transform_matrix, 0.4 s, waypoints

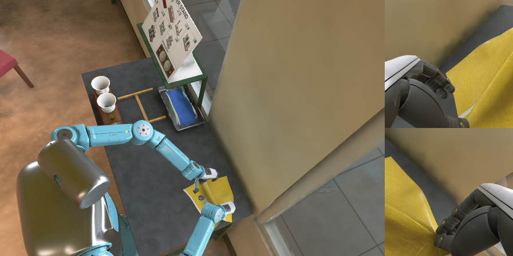R 608 -175 86, 0 0 -100, 100 -1 0, 0, tips 16 34 123, 21 47 124, 5 44 124. L 612 5 52, 1 0 -100, -100 5 -1, 45, tips 15 -18 124, 21 -77 125, 4 -78 125. Base. Camera 192 -392 1500, 28 42 -86, 91 -39 10
right matrix: 0.008 1.000 -0.004 0.608 1.000 -0.008 -0.002 -0.175 -0.002 -0.004 -1.000 0.086; gripper: 0.000; thumb: 0.016 0.034 0.123; index: 0.021 0.047 0.124; middle: 0.005 0.044 0.124
left matrix: -0.045 -0.999 0.009 0.612 -0.999 0.045 0.003 0.005 -0.004 -0.009 -1.000 0.052; gripper: 0.045; thumb: 0.015 -0.018 0.124; index: 0.021 -0.077 0.125; middle: 0.004 -0.078 0.125
base: 0.000 0.000 0.000

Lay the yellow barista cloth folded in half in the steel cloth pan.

right thumb: 0.019 0.059 0.113; index: 0.019 0.028 0.115; middle: 0.005 0.037 0.119
left matrix: -0.171 -0.985 -0.002 0.613 -0.985 0.171 0.001 -0.001 0.000 0.002 -1.000 0.035; gripper: 0.043; thumb: 0.016 -0.018 0.124; index: 0.021 -0.076 0.125; middle: 0.004 -0.076 0.125
